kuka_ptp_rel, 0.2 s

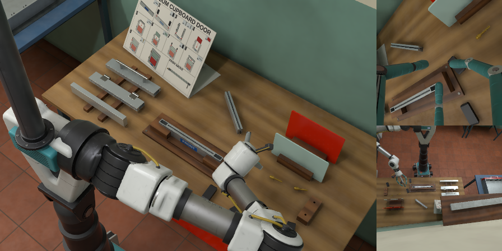R joints 45 84 -85 130 21 -35 -122, 501 -312 165, 58 21 -79, -74 -27 -61, 44, tips 0 -28 200, 25 14 200, -25 14 200. Torso joints 421. Base. Camera -410 -686 1569, 51 34 -79, 55 -84 0

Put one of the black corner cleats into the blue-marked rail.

PTP_REL {A1 -0.51, A2 -0.34, A3 -0.22, A4 -0.58, A5 -1.05, A6 0.42, A7 0.65}
GRIP(43.3)
